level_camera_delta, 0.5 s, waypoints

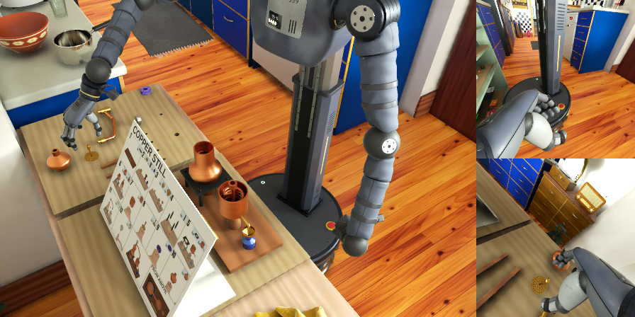R -477 868 981, 0 100 0, -71 0 -70, 69, tips 15 5 125, 24 89 126, 7 89 125, -10 41 66, -22 39 60. L 404 1174 853, 55 79 29, 48 -1 -88, 37, tips 15 -21 124, 21 -72 126, 4 -73 125, -13 -73 121, -28 -75 109. Base. Camera 1758, 0 70 72, 100 0 0

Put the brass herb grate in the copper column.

R500511500500500500462t500519500i500478500m500483500r500500500l500500500 L500500500500500500501t500500500i500500500m500500500r500500500l500500500 B500500500
